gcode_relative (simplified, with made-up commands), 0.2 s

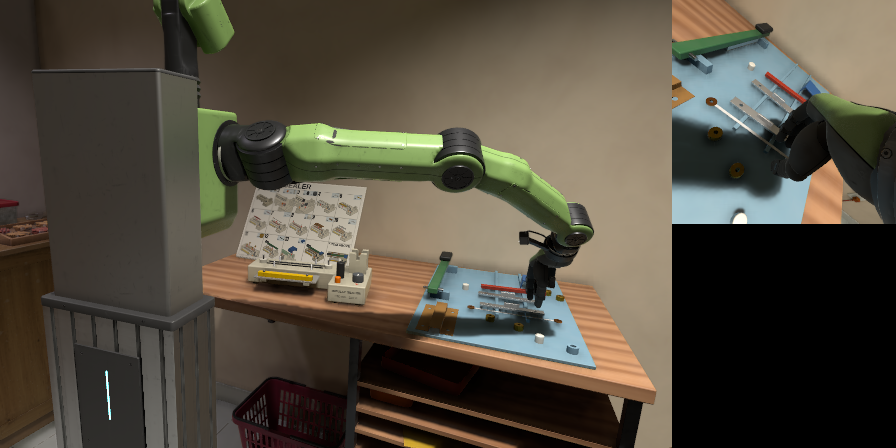R 356 -707 898, 0 1 -100, 100 6 0, 26, tips 15 26 124, 23 67 125, 6 67 125, -10 40 66. Base. Camera -648 -524 1235, 94 29 -20, 30 -95 4

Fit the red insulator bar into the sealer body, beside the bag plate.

G91 G1 X3.7 Y0.0 Z-2.1 A0.0 B0.4 C0.0 S25.5
M100 (base) 33.7 0.0 0.1
